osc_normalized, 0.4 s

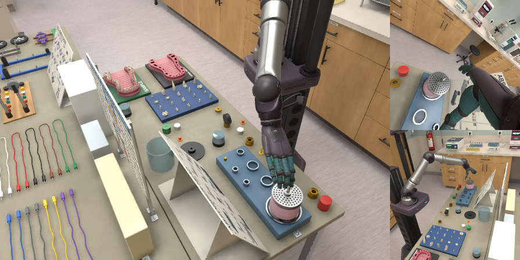R 381 596 217, 1 1 -100, 15 99 1, 96, tips 15 -32 111, 21 124 113, 4 124 115, -13 123 111, -29 121 89. Base. Camera 793 1080 923, -23 -70 -67, -94 35 -5

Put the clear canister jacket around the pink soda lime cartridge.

[0.114, -0.482, -0.036, -0.002, 0.001, -0.125, -1.00, 0.000, -0.013, -0.011, 0.000, -0.013, 0.003, 0.000, -0.008, -0.002, -0.003, -0.008, 0.004, 0.000, -0.013, 0.012, 0.000, 0.000, 0.000]
